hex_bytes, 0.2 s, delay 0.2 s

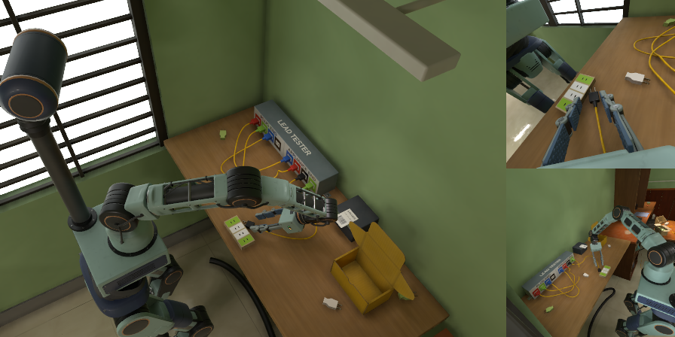R 40 1324 871, -73 64 26, 33 0 94, 44. Base. Camera 1378, 1 76 64, 100 -1 0

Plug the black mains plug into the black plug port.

7F281782A7D77F3819BDC800800800
